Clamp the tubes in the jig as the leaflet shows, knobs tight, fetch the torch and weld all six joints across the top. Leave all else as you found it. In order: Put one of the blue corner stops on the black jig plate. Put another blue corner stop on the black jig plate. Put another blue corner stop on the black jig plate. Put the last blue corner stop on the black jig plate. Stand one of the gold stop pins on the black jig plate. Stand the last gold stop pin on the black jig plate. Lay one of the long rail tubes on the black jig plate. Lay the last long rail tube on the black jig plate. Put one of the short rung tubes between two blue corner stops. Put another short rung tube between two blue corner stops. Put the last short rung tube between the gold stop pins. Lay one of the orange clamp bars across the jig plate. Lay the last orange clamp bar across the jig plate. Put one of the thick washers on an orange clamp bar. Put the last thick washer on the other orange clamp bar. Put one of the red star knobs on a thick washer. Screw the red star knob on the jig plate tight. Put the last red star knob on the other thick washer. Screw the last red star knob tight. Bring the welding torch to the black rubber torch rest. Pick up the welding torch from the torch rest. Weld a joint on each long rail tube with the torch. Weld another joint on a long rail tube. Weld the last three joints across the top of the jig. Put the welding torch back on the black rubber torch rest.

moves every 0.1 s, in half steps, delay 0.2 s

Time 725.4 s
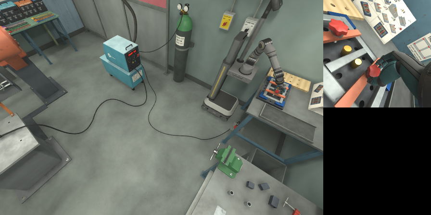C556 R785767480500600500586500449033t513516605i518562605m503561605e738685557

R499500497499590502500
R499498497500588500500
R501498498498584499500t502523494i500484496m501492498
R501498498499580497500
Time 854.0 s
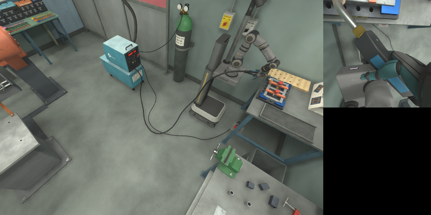C556 R732745525483550585483583448049t530512607i521611591m504536579e691663547

R512506500
R517518493
R515520490
R510514490
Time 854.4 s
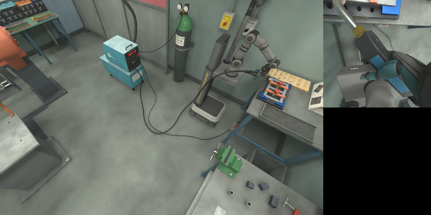C556 R733746526483550585483583448049t530512607i521611591m504536579e691663547

R502506492
hold
R497498494
hold
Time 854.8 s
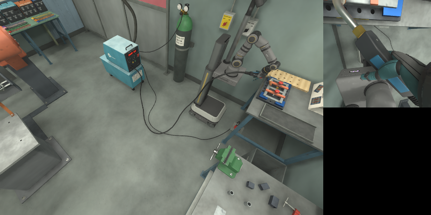C556 R734748525483550585483583448049t530512607i521611591m504536579e695663545

R497496494
hold
R496496495
R496496495
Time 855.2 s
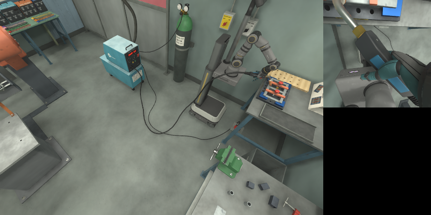C556 R734749524483550585483583448049t530512607i521611591m504536579e695663545

R497496494
hold
R498496495
R497496494
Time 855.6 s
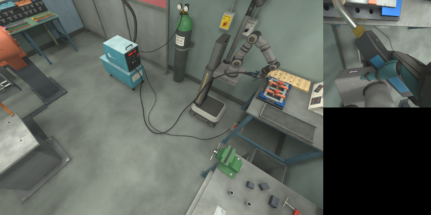C556 R733749524483550585483583448049t530512607i521611591m504536579e695663545

hold
R496496495
R496496495
hold
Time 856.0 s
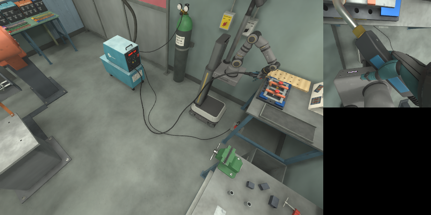C556 R733749523483550585483583448049t530512607i521611591m504536579e695663545

R497496494
hold
R498496495
R498498495
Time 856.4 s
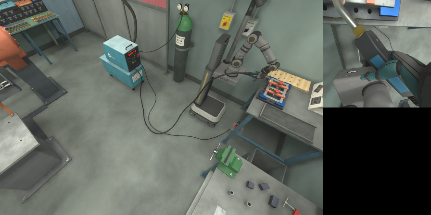C556 R732748522483550585483583448049t530512607i521611591m504536579e695663545

R497498494
hold
R496496495
hold
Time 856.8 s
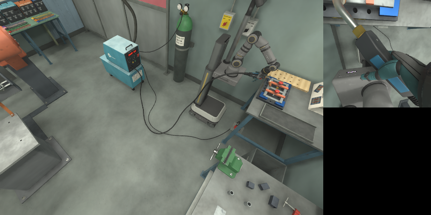C556 R732749522483550585483583448049t530512607i521611591m504536579e695663545

R496496495
hold
R497496494
hold
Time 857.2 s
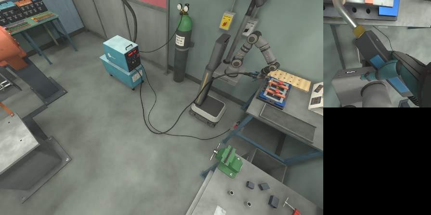C556 R731749521483550585483583448049t530512607i521611591m504536579e695663545

R498496495
R498496495
R497496494
hold
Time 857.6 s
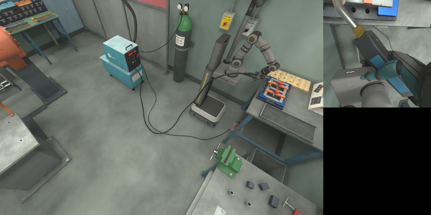C556 R731749521483550585483583448049t530512607i521611591m504536579e695663545

hold
R496492498
R486476504
R476458510
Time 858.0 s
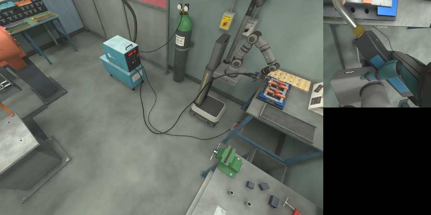C556 R731749520483550585483583448049t530512607i521611591m504536579e695663545

R476458510
hold
hold
hold
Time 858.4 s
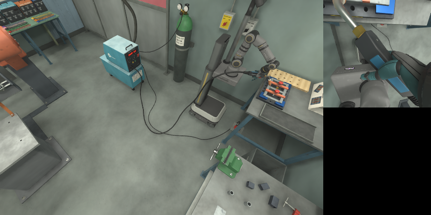C556 R728744522483550585483583447049t530512607i521611591m504536579e690663548

hold
hold
hold
hold
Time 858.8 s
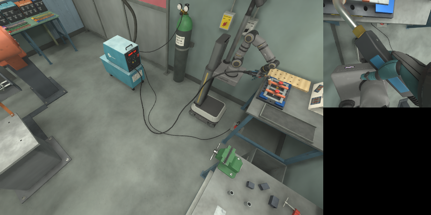C556 R727743522483550585483583448049t530512607i521611591m504536579e689663548

hold
hold
hold
Ri501507493
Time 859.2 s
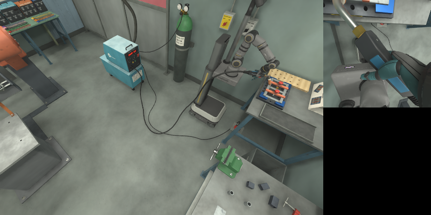C556 R727743522483550585483583448049t530512607i521611591m504536579e690663548

Ri502506493
Ri502506494
Ri502505493
Ri502504495
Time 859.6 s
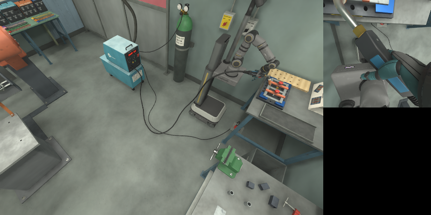C556 R727743522483550585483583448051t531513607i522617585m504537579e690663548

Ri501501499
hold
hold
hold
Ri498495506
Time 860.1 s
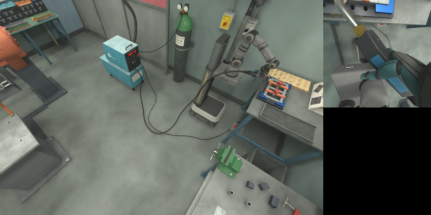C556 R727743522483550585483583447053t531513607i523620581m504537579e690663548

Ri497496506
hold
Ri500499502
hold
Ri502499501
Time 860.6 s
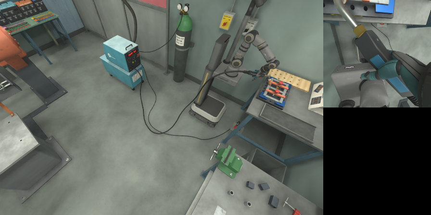C556 R727743522483550585483583447052t531513607i521619584m504537579e690663548

hold
hold
hold
hold
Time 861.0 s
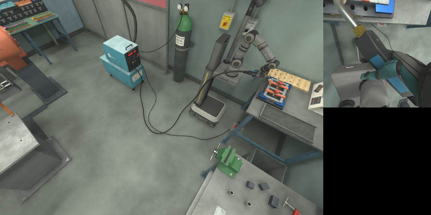C556 R727743522483550585483583448052t531513607i522618584m504537579e690663548

Ri498490509
Ri498491509
hold
Ri500498502
hold
Ri501498502
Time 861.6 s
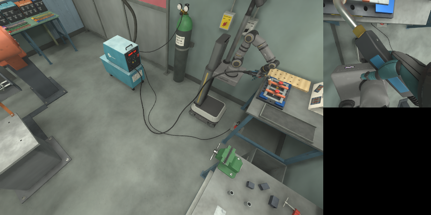C556 R727743522483550585483583448050t530513607i520614589m504537579e690663548

hold
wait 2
Ri498489509
hold
Ri499490508
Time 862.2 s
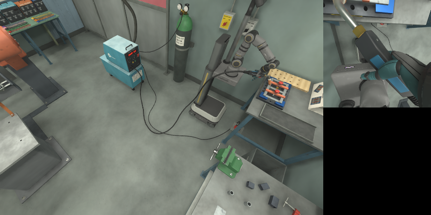C556 R727743522483550585483583448050t530513607i521615588m504537579e690663548

Ri500495504
Ri501497503
hold
Ri501495504
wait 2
Ri499490508
Ri498489508
hold
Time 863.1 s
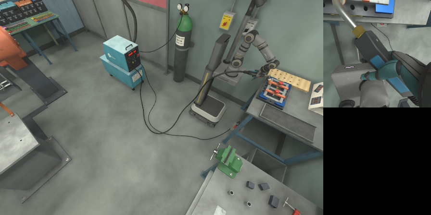C556 R727743522483550585483583448049t530512607i521611591m504537579e690663548

Ri499494505
Ri500495504
Ri501494504
hold
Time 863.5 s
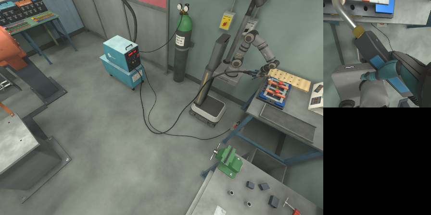C556 R727743522483550585483583448047t530512607i519608594m504537579e690663548

hold
hold
R509500505
R517502511
R524506515
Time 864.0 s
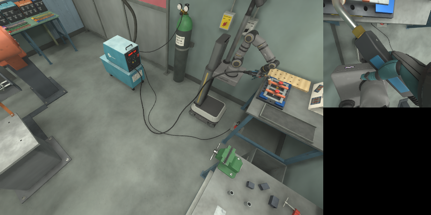C556 R728743522483550585483583448047t530512607i520607595m504537579e690663548

R525506516
R518504512
hold
R504498502500500512500
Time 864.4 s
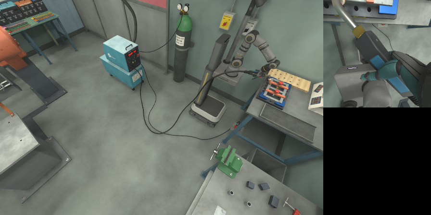C556 R731745525483550585483583447047t530512607i520607595m504537579e691663547

hold
hold
R503496499
R506496501
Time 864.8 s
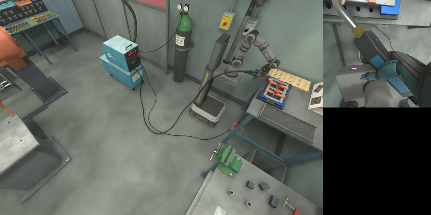C556 R732745525483550585483583447047t530512607i520607595m504537579e691663547

R513508498
R517518493
R515522490
hold
R504506493
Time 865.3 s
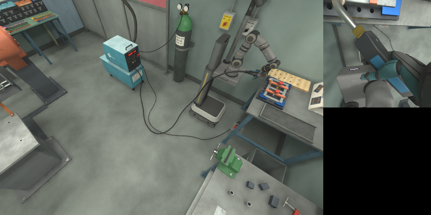C556 R733747525483550585483583447047t530512607i520607595m504536579e694663546

R498500495
hold
R497496494
hold
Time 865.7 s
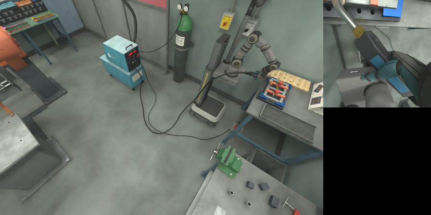C556 R734748524483550585483583447047t530512607i520607595m504536579e695663545

R497496494
hold
R496496495
R496496495
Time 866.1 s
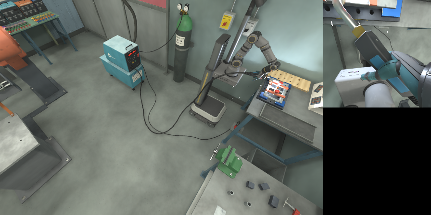C556 R734748524483550585483583447047t530512607i520607595m504537579e695663545

R497496494
R497496494
hold
R497496496
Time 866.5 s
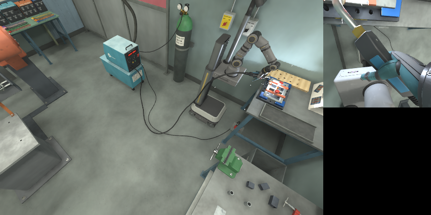C556 R733748523483550585483583447047t530512607i520607595m504537579e695663545

R497496496
R497496494
R497496494
R497496494
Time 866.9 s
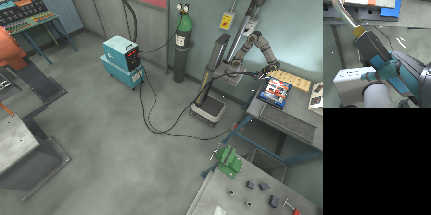C556 R733748523483550585483583447047t530512607i520607595m504536579e695663545

hold
R497496496
R497496494
hold
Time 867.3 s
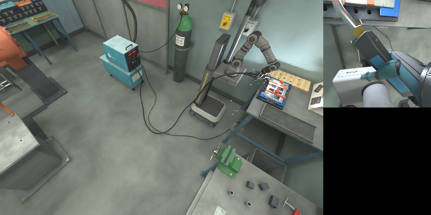C556 R732748522483550585483583447047t530512607i520607595m504536579e695663545

R497496494
hold
R497496496
R496496495
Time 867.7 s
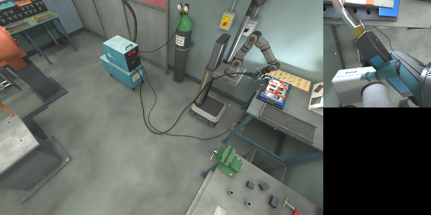C556 R732748521483550585483583447047t530512607i520607595m504537579e695663545

R497496494
R497496494
hold
R498496495
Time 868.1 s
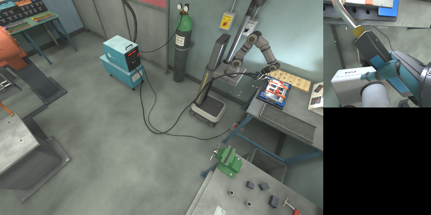C556 R731748521483550585483583447047t530512607i520607595m504537579e695663545

R497496494
hold
hold
R497496496
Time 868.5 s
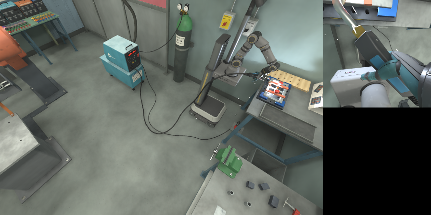C556 R731748520483550585483583447047t530512607i520607595m504537579e695663545

R496494498
R486476504
R476458510
R476458510
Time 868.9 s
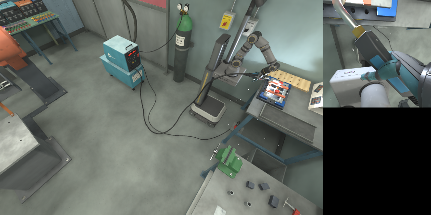C556 R731748520483550585483583447047t530512607i520607595m504537579e695663545

hold
hold
hold
hold
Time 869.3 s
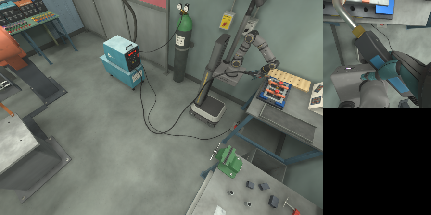C556 R728743522483550585483583447047t530512607i520607595m504536579e690663548

hold
hold
hold
hold
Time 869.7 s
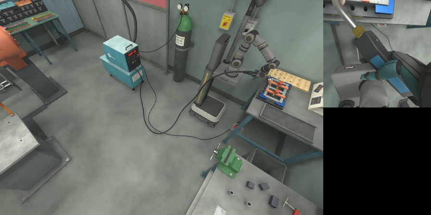C556 R728743522483550585483583447047t530512607i520607595m504537579e690663548

hold
hold
hold
hold
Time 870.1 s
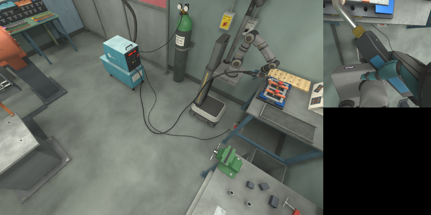C556 R728743522483550585483583447047t530512607i520607595m504537579e690663548

hold
Ri501504497
Ri501505496
Ri501505496
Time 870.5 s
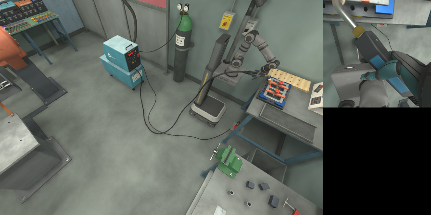C556 R728743522483550585483583447047t530512607i520607595m504537579e690663548

Ri501500500
Ri500494505
hold
hold
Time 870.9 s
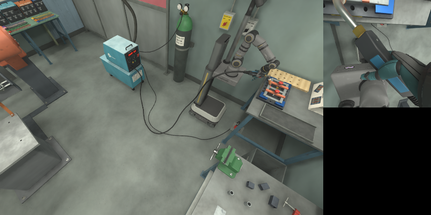C556 R728743522483550585483583447051t530512607i521615588m504537579e690663548

hold
hold
Ri501505496
Ri501507493
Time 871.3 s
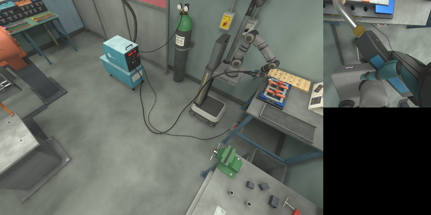C556 R728743522483550585483583447049t530512607i521612591m504537579e690663548

hold
Ri501505494
Ri502504495
hold
